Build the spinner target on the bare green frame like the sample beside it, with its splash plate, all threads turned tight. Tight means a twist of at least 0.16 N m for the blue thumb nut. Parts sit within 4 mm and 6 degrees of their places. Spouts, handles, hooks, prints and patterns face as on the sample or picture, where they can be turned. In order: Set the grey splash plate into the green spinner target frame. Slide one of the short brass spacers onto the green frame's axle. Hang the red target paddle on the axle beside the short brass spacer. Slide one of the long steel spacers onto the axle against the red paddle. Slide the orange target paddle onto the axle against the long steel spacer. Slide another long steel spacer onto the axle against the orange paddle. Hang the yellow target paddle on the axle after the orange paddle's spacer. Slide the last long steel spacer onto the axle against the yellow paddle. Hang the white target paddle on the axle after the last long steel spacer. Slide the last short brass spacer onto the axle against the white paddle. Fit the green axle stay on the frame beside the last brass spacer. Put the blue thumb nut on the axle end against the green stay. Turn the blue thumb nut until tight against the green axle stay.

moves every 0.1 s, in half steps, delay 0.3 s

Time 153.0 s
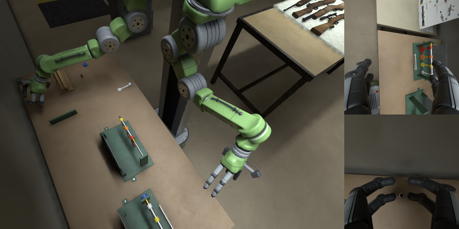C558 R336714387445575463442497581023t519481631i518519630m482520631r482480630e439648440 L569668280483586451422458454126t518574647i518426647m482426647r482574647e540640371

hold
R501498502500502500500
hold
hold
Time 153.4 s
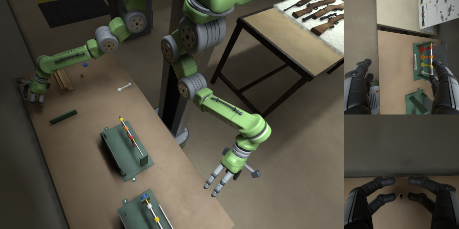C558 R336715387445574463444500583023t519481631i518519630m482520631r482480630e439648440 L569668280483586451422458454126t518574647i518426647m482426647r482574647e540640371

hold
hold
R503500501
hold
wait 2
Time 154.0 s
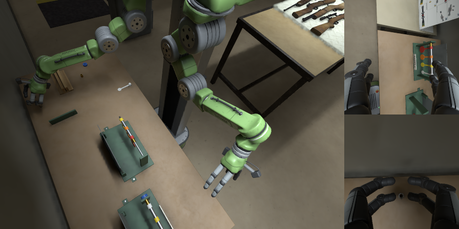C558 R336715387444575463445500583023t519481631i518519630m482520631r482480630e439648440 L569668280483586451422458454126t518574647i518426647m482426647r482574647e540640371

R502504499
R502512499
R501524497
R501534497
R502542499
